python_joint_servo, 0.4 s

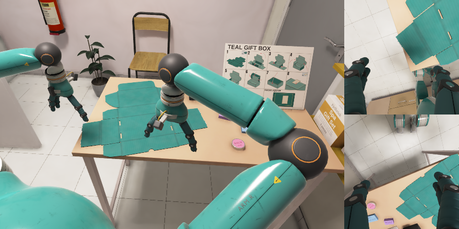R joints 145 65 -77 109 120 -98 -11, 428 -100 189, 0 0 -100, 0 100 0, 126, tips 0 -75 146, 12 74 147, -12 74 147. L joints 126 100 -74 117 -69 98 -42, 435 324 124, 0 0 -100, 0 -100 0, 126, tips 0 75 145, 12 -74 147, -12 -74 147. Torso joints 312. Base. Camera 26 -269 667, 70 29 -66, 41 -91 4
right.servo_j([2.524, 1.131, -1.336, 1.910, 2.096, -1.712, -0.190])
right.gripper.move(0.126)
right.move_thumb(0.000, -0.075, 0.146)
right.move_index(0.012, 0.074, 0.147)
right.move_middle(-0.012, 0.074, 0.147)
left.servo_j([2.202, 1.746, -1.283, 2.043, -1.200, 1.714, -0.740])
left.gripper.move(0.126)
left.move_thumb(0.000, 0.075, 0.145)
left.move_index(0.012, -0.074, 0.147)
left.move_middle(-0.012, -0.074, 0.147)
torso.move(0.312)
base.move(0.000, 0.000, 0.000)

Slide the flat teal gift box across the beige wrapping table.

right.servo_j([2.477, 1.147, -1.321, 1.900, 2.044, -1.658, -0.260])
left.servo_j([2.191, 1.685, -1.296, 1.988, -1.257, 1.755, -0.720])
